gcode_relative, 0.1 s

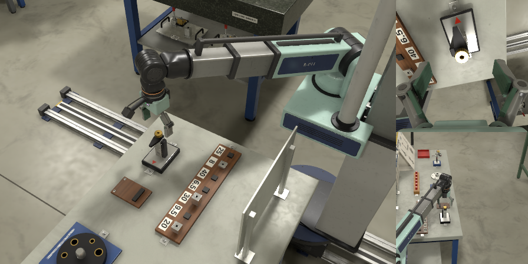R 424 543 159, 0 0 -100, 98 -21 0, 88. Base. Camera -134 1178 1057, 36 -56 -74, -84 -54 -1

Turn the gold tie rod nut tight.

G91 G1 X0.1 Y0.1 Z18.1 A0.0 B0.0 C0.0 S96.0
